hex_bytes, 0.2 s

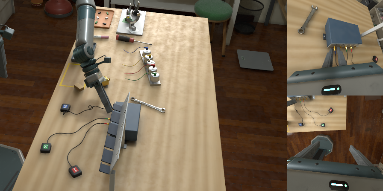R -402 746 929, 0 100 0, -27 0 -96, 128. L -62 1102 1265, 46 75 -46, -7 -49 -87, 17. Camera 1136, 5 63 78, 100 -8 0

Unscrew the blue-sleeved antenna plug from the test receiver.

7FB7FA7FD8008008000007F880680AA967F897AD60
